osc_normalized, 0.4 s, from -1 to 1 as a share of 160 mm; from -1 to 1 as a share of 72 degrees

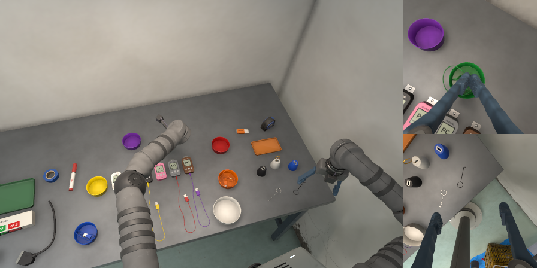R 435 -385 193, 0 0 -100, -42 -91 0, 124. L 784 209 66, 45 24 -86, 51 -86 2, 0. Camera 19 162 1227, 56 -9 -83, -10 -99 4

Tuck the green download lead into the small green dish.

[0.000, -0.001, 0.000, 0.000, 0.000, 0.000, -1.00, -0.019, -0.007, -0.138, -0.006, 0.009, 0.000, 0.74]
